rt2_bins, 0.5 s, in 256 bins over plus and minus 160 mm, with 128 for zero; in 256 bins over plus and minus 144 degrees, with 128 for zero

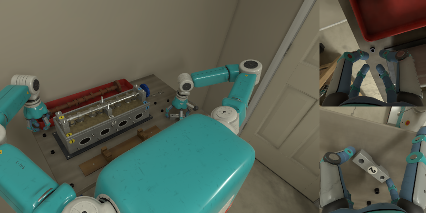R 334 -364 19, 0 0 -100, 56 83 0, 90, tips 0 -52 123, 94 0 111, 0 52 123, -92 0 112. L 595 216 64, 0 0 -100, 44 -90 0, 32, tips 0 26 122, 19 0 122, 0 -19 122, -19 0 122. Base. Camera -132 300 732, 52 -57 -64, -66 -74 12

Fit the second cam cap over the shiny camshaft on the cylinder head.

0 128 128 128 128 128 128 72 128 128 128 128 128 128 128 128 128 128 128 128 128 128 108 128 128 128 212 128 125 128 128 128 129 128 127 129 128 128 129 128 128 128
